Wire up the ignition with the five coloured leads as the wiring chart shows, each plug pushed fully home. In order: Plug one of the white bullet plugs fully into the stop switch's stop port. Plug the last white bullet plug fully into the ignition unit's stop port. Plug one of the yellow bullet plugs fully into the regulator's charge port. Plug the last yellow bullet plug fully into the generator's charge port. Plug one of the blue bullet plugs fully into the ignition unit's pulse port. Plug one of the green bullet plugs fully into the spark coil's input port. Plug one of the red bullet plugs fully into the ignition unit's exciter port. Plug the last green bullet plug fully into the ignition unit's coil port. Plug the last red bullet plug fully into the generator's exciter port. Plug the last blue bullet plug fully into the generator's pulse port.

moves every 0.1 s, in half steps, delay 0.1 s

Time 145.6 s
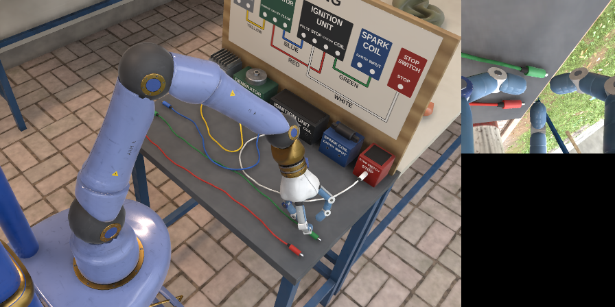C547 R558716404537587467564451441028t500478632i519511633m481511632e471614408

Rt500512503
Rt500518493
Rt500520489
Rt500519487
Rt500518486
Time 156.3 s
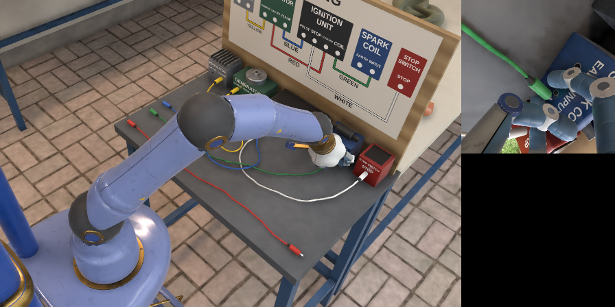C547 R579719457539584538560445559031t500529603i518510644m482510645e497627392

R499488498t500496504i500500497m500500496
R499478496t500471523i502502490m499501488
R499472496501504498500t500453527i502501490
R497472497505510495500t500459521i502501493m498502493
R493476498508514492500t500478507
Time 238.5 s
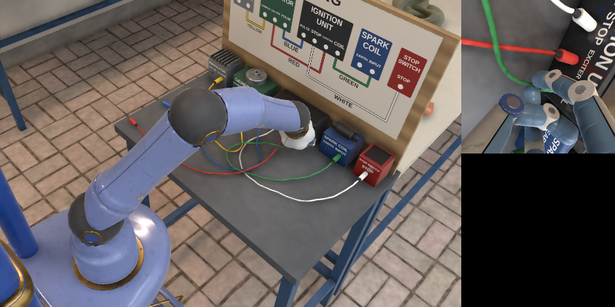C547 R558717474522582553567448553015t500528600i509496645m492496645e493624392

R516498514m504513501
R514498513m502514501
Ri494510500m502514502
R511500510t500500501m502515503
R511500510m502515505
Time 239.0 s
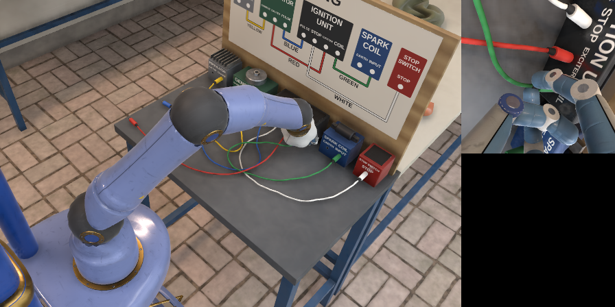C547 R559716475522582553567448553016t500528600i509496644m491496644e494625393

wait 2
R508502508
R505502505
R501502504
R501502502
R501502502
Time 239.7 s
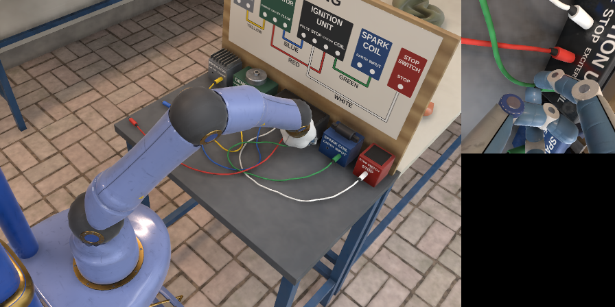C547 R558717475522582553567448552015t500528600i509499645m491499646e494624393

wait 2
Rt500500501i494506499m506503498
Ri507504500m494506500
Rt500500502
R505500505i507505499m494507499
Ri506506499m494507499
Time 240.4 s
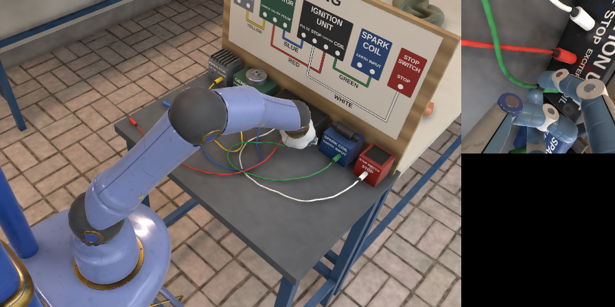C547 R558717475522582553567447552020t500528602i513503645m488503646e493624392

Rt500500498i504504501m495504501
Rt500499497i501503502m497502502
Ri499501502m500500501
hold
Ri498500500
Rt500501501
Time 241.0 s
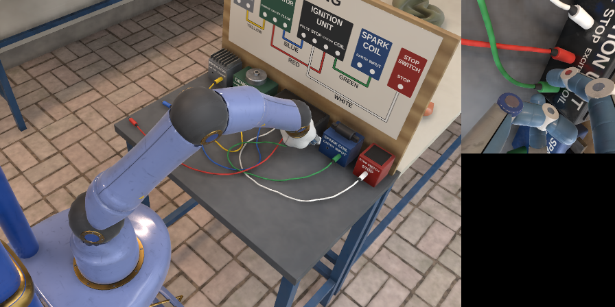C547 R558717475523581554567447552028t500527600i517509646m483509646e494624392

hold
Rt500501502
Rt500500502
R500496500t500489517i486492487m514492487
R495480495t500467529i491495486m510495486
R487462491500498500500t500462526i501501491m501500489
R466456490500488500500t500467514i510506495m490506496
R448460497498478499500t500476510i509508498m491508498
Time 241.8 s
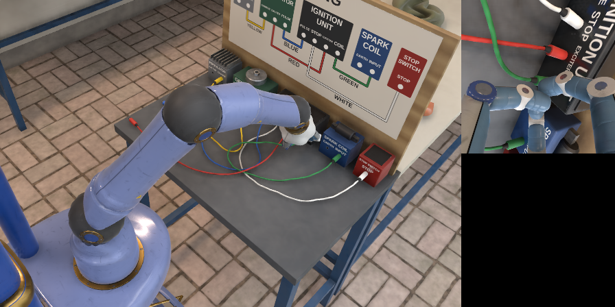C547 R555710474521581554565447554008t500492630i513506634m488506633e489621390

R425478505495470497500t500485504
R408496513495464497500
R401502517495462497500t500497499
R401502517497464497500
R399502518497462497500
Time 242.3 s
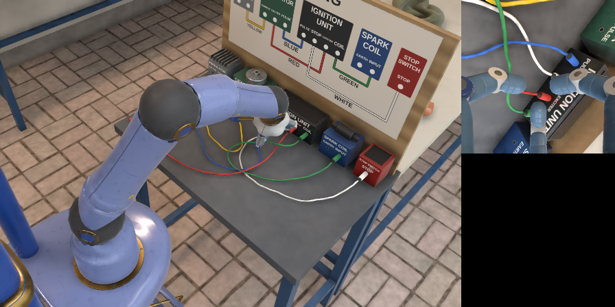C547 R534708476509583555546447571028t500478633i519511633m482511633e482617387

R399502518497462497500
R401502517497464497500
R401502517497464495500
R401502517497462495500e485494498
R401502517497462497500
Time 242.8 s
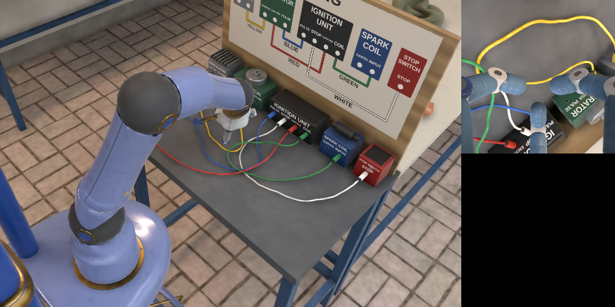C547 R506708480495584554516448584028t500478632i519511633m481511633e475613386

R403502517499464496500
R401502517499462496500
R403502517499464496500
R402502519501464496500
R399502518501462496500
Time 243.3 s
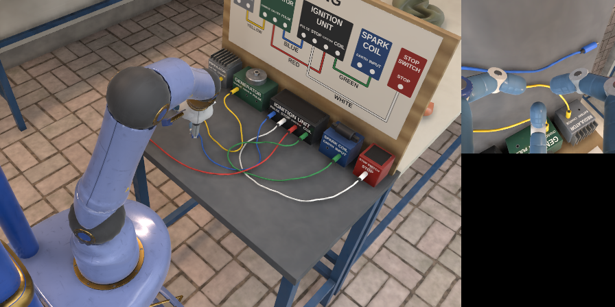C547 R479709484482585549485449584028t500478632i519511633m481511633e471611387

R403500517501464496500
R403502517501464496500
R404502519501464496500
R408506518503464495500
R417514515503468495500
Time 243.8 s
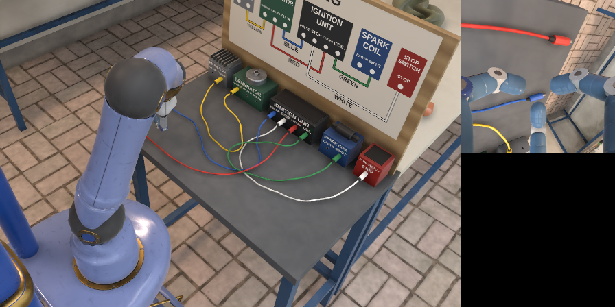C547 R453710488472586542455450574028t500478632i519511633m481511633e469611392

R443524511501474498500
R470530506502482499500
R488520503502490499500
hold
hold
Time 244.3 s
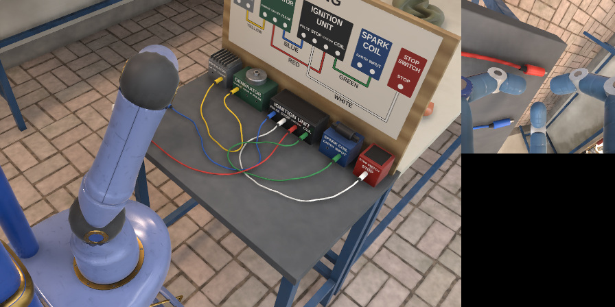C547 R442715489467586538442450564028t500478632i519511633m481511633e473614400

hold
Rt500509506
Rt500511504
Rt500518494
Rt500520489
Rt500520488
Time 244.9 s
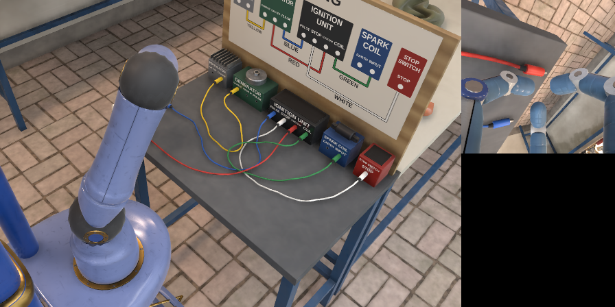C547 R442715489467586538442450564020t500490635i519511633m481511633e473614400

Rt500518486
Rt500516484
Rt500515483
Rt500513484
hold
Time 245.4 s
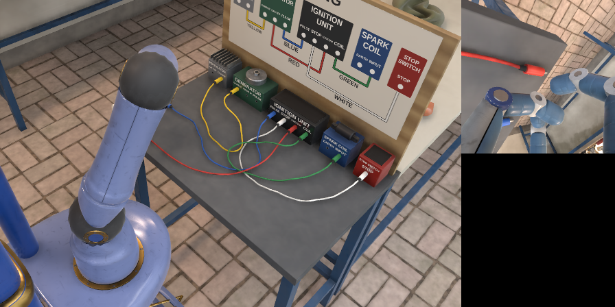C547 R442715489467586538442450564026t500520611i519511633m481511633e473614400

hold
R501516498t500501499
R501532498498500501500t500500501
R501538498
R499538498t500500501
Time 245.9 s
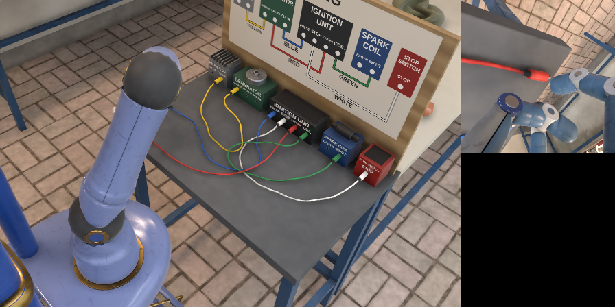C547 R442720489466587537442450564032t500528602i519511633m481511633e476615403

R499530498500502500500
R500520500
R499510498
hold
R500500500
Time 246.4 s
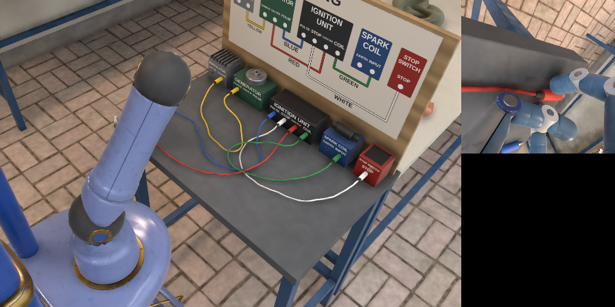C547 R442726489466587537442450565032t500528602i519511633m481511633e478617406

hold
Ri493496502m507496502
hold
Ri490494497m510494497
Ri490493493m511493493
Ri493494495m507494495
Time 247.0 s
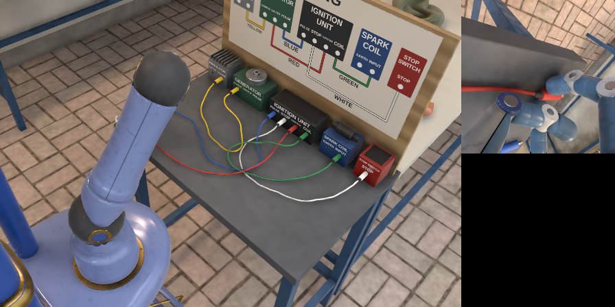C547 R442725489466587537442450565023t500528602i513508634m488508634e477617406

Rm507496496
Ri494497497m506498497
hold
hold
hold
R501488498500504500500
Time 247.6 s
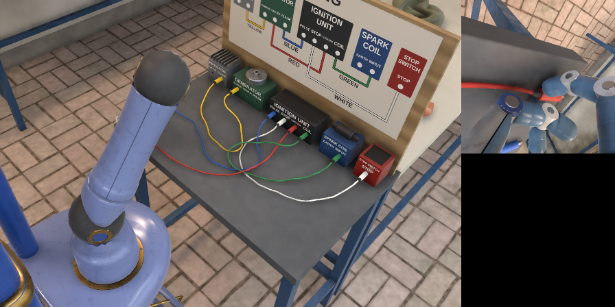C547 R442725489467587537442450565021t500528602i513506633m488506633e477617406

R504474499501510502500
R517466502503520503500t500500497
R533466506503530503500
R546476509503534505500t500500499
R553486513503536505500
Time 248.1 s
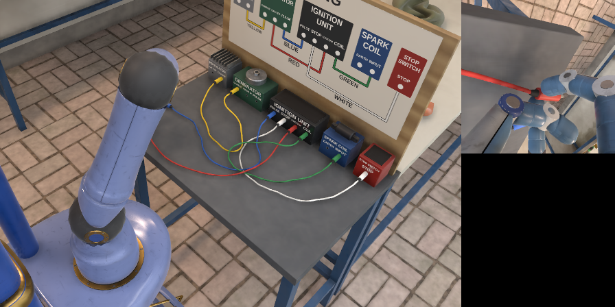C547 R447718490472585544456448573020t500528600i513505633m488504633e473614400

R557492514503536505500t500500501
R557492512503536505500t500500501
R559494512503536505500
R557494512503536505500
R555494513503536505500
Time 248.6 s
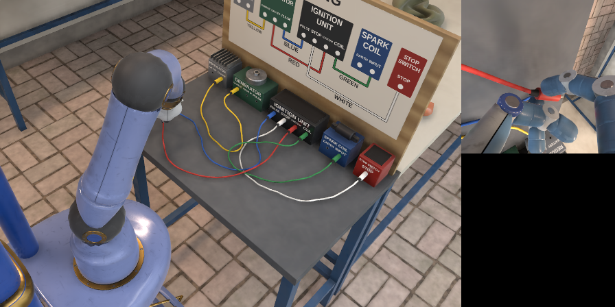C547 R463716494483583554485444582020t500528601i513505633m488504633e471612398

R557496512502536506500
R559496514502536506500
R557496514502536506500
R557498512502536506500
R557498512500536506500
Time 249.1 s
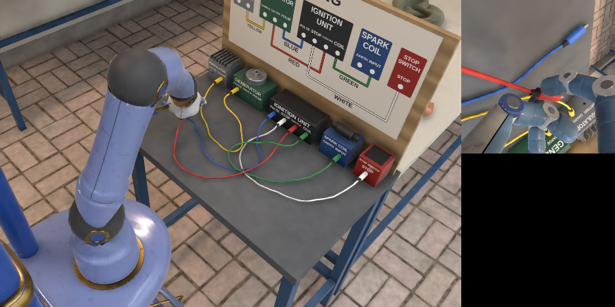C547 R478715498497581558516443581020t500528601i513505633m488504633e468612400

R557500512500536508500
R555500515500536508500
R556502516500536506500
R554504517500536506500
R555506519500536508500
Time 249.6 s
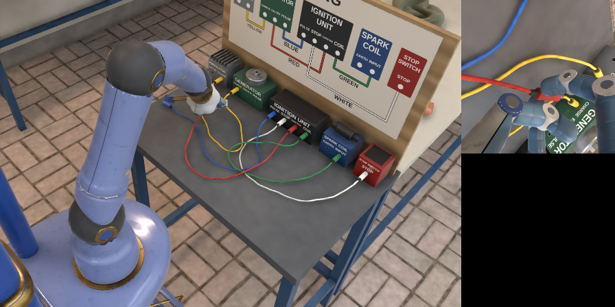C547 R495716503511582556549447569020t500528601i513504633m488504633e466613409

R554510523498534509500
R548512527498532507500
R541514529500528506500
R534514526501516502500
R527514524500506500500
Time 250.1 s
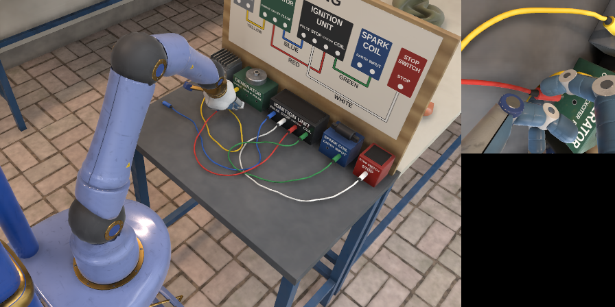C547 R508720510519584551568452555020t500528601i513504633m488504633e466617420

R514510515
R505504505
hold
hold
R508498500500502500500
R517496502500504500500
